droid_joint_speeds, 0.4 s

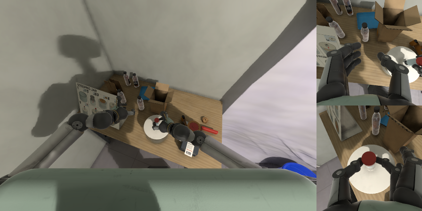R joints 6 35 -50 124 -12 -51 128, 442 7 222, 57 50 -65, 65 -76 -1, 23, tips 0 -21 144, 23 77 145, 0 20 146, -23 78 145. L joints 0 47 -18 134 -45 -56 169, 496 191 287, 69 -20 -69, -29 -96 -1, 40, tips 0 29 145, 23 -28 146, 0 -28 146, -23 -28 147. Torso joints 934. Base. Head 0 54. Camera 126 1 850, 58 0 -82, 0 -100 0

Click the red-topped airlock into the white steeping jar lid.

[-0.01, 0.00, -0.01, -0.03, 0.03, 0.02, -0.03, 0.94, 0.000, 0.000, 0.000, 0.000, 0.000, 0.000, 0.000, 0.000, 0.000, 0.000, 0.000, 0.000, 0.00, 0.00, 0.00, 0.00, 0.00, 0.00, 0.00, 0.68, 0.000, 0.000, 0.000, 0.000, 0.000, 0.000, 0.000, 0.000, 0.000, 0.000, 0.000, 0.000, 0.000, 0.000, 0.000, 0.000, 0.00, 0.00]
